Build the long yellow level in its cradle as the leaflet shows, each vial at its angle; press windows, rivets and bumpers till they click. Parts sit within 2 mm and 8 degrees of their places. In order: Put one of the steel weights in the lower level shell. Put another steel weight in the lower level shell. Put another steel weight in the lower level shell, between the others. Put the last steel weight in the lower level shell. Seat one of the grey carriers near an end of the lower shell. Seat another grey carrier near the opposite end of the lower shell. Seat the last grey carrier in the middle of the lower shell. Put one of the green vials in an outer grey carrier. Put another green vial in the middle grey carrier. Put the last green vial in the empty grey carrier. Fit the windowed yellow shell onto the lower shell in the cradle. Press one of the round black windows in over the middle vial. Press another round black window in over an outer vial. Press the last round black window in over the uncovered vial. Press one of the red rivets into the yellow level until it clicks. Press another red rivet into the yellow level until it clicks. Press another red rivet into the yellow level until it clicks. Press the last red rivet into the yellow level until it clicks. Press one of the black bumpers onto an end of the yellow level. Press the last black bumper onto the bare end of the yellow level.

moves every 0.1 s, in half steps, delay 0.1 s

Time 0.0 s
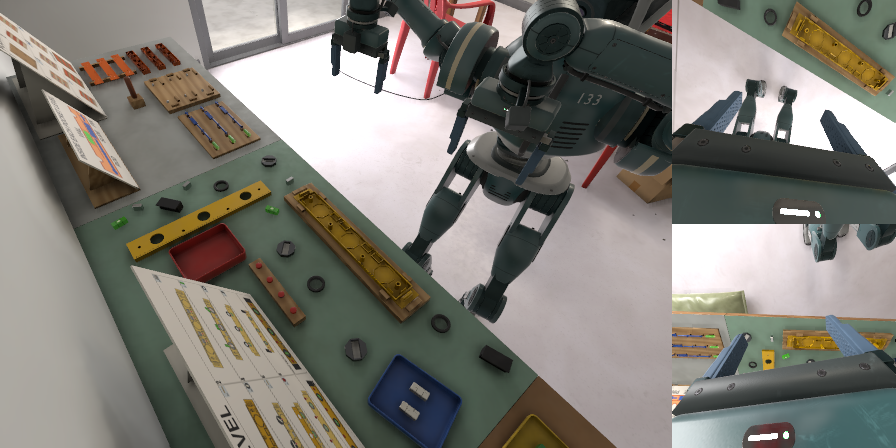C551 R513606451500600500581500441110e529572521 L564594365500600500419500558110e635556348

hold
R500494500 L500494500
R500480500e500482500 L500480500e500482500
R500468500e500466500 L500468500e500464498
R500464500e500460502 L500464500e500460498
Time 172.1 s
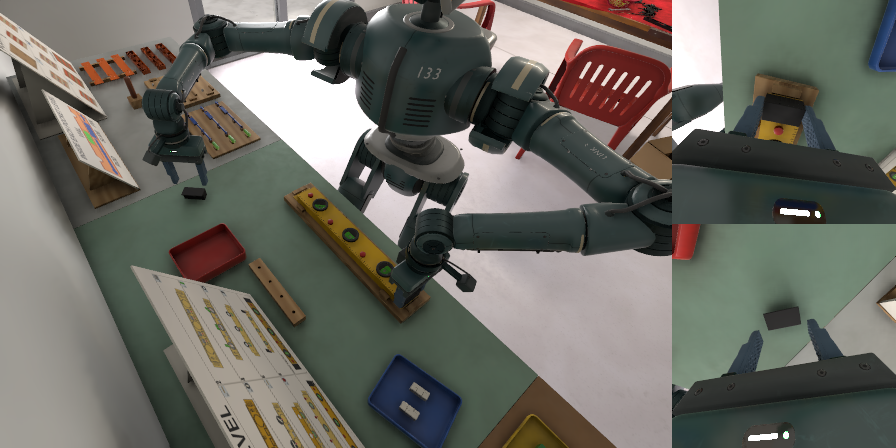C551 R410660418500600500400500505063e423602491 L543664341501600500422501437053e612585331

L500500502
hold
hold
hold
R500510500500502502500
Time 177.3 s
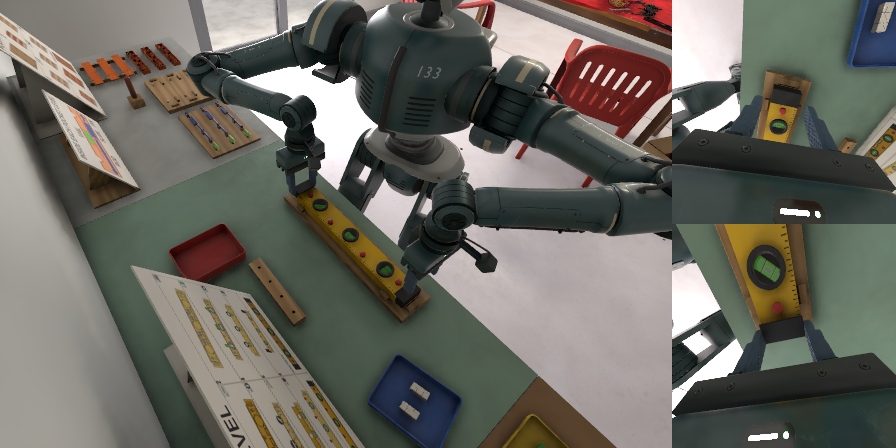C551 R481663417501600499421500438053e423613464 L545648341500600500422500437058e619579333

R500512500
R500510500
R500510500
R500512500
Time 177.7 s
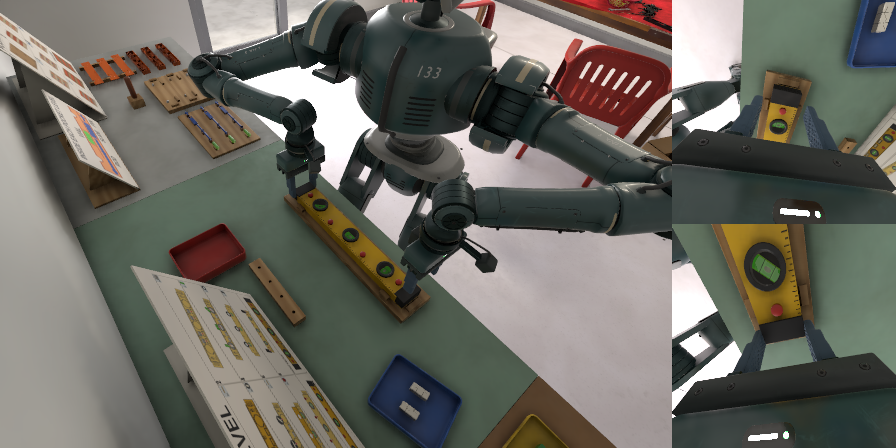C551 R481664417500600499421500438053e423613465 L545648341500600500422500437058e618579333

R500516500
R500518500
hold
R500516498
R500510498
R500502498
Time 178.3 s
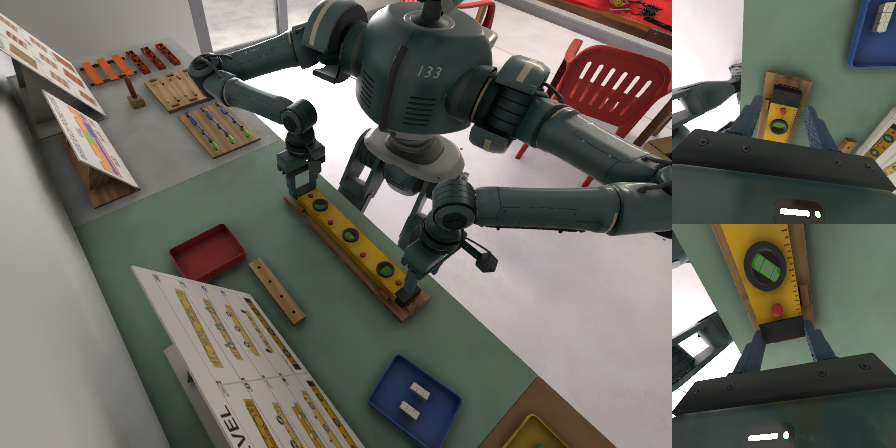C551 R481665417500600499421500438053e424614465 L546648341500600500422500437058e618579333

hold
R500500500
hold
hold
R500500500500500500510
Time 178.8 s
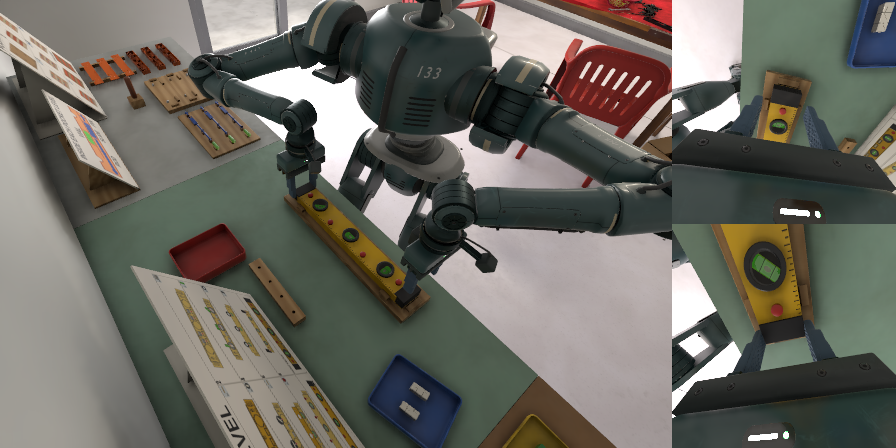C551 R481665417500600499421500438053e424614465 L545648341500600500422500437058e619579333

R500500500500500500505
hold
hold
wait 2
R500492500
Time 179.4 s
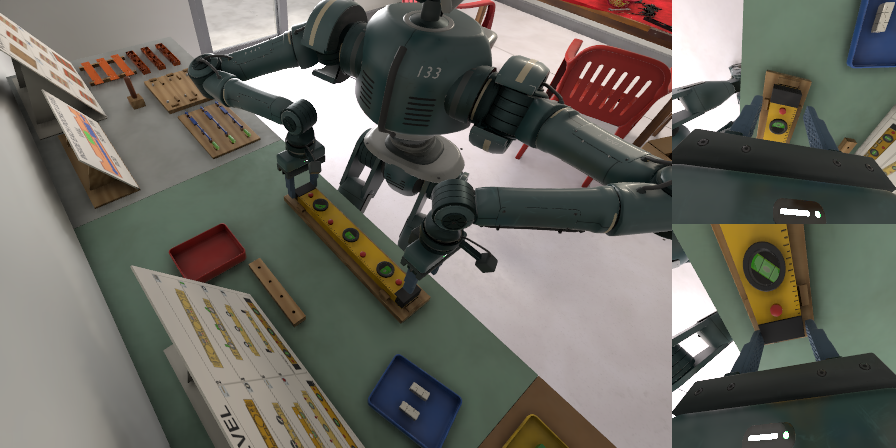C551 R481665417500600499421500438058e424614465 L545648341500600500422500437058e619579333

R500480500
R500468500
R498458500
R482444501
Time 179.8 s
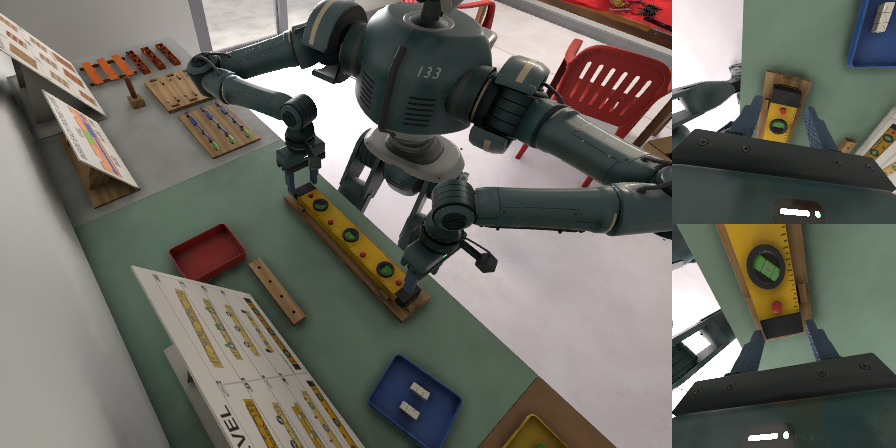C551 R481659417500600499421500438058e423611463 L545648341500600500422500437058e619579333

R464436504
R448434507502500500500
R442440507
R450454505
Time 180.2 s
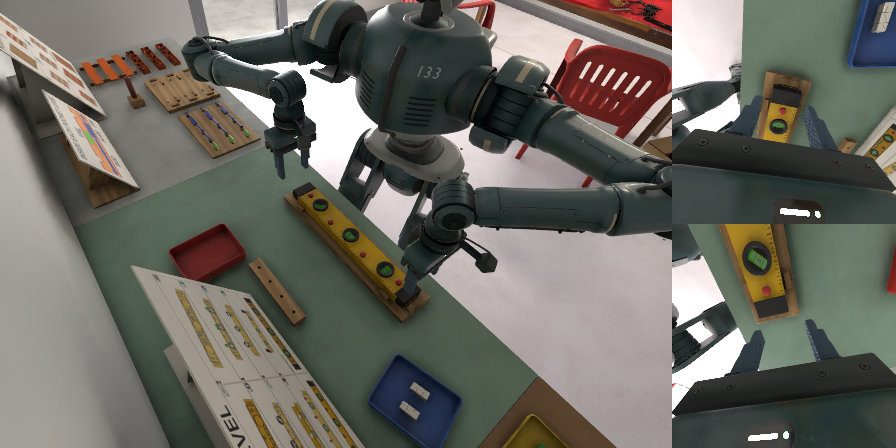C551 R472645418501600499421500438058e421602472 L545648341500600500422500437058e619579333

R464472504
R482486501
R494496500
hold
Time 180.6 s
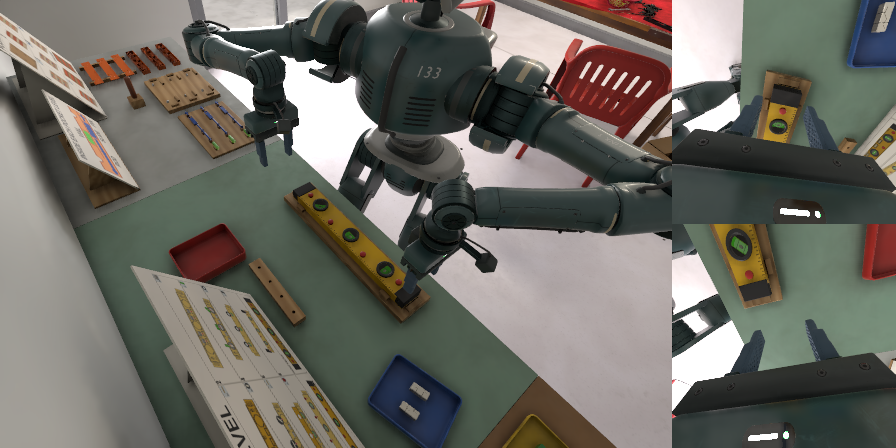C551 R466639418501600499421500438058e420599476 L545648341500600500422500437058e619579333

hold
hold
hold
hold
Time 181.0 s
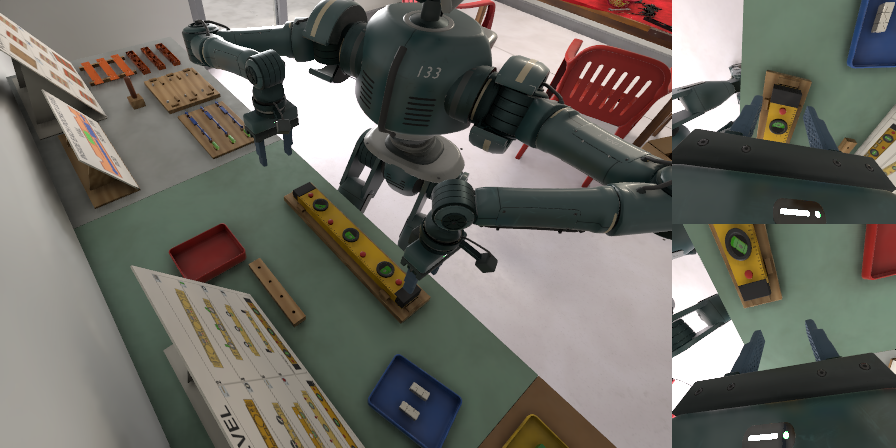C551 R466639418501600500421500438058e420599476 L545648341500600500422500437058e619579333

hold
hold
hold
hold
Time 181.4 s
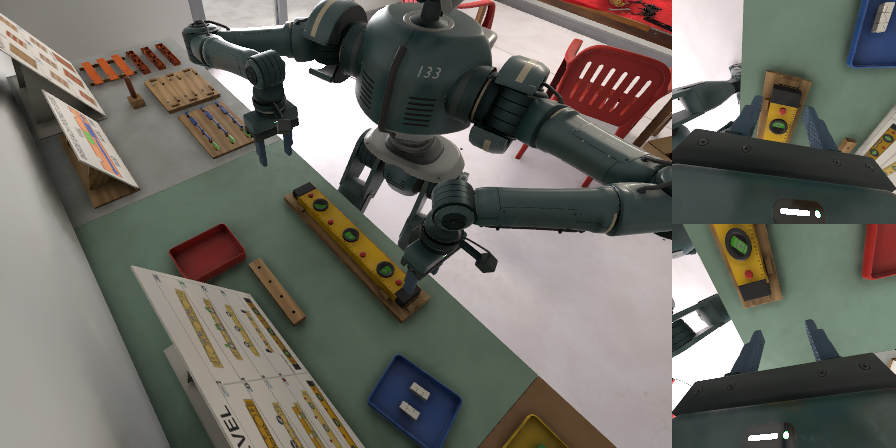C551 R466639418501600500421500438058e420599476 L545648341500600500422500437058e618579333

done
